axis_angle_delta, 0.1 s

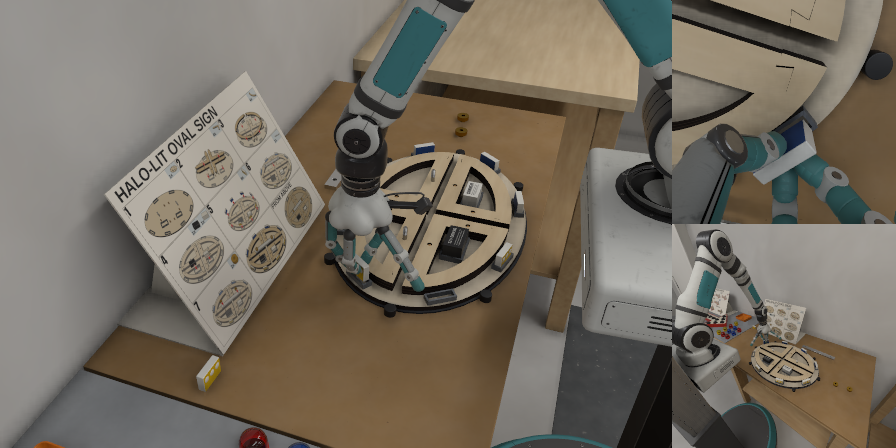R 492 1 54, 1 -2 -100, 67 74 -1, 11, tips 0 -11 146, 112 -36 129, 9 12 147, -8 12 147, -112 -36 129. Base. Camera 292 849 786, 22 -77 -60, -96 -27 -1

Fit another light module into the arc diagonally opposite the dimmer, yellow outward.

position: 0.0 0.0 -0.5; gripper: 0.0; thumb: 0.0 1.0 -0.6; index: 0.0 0.0 0.0; middle: -0.4 -0.7 -0.4; ring: 0.4 -0.8 -0.5; little: 0.0 0.0 0.0
base: 0.0 0.0 0.0
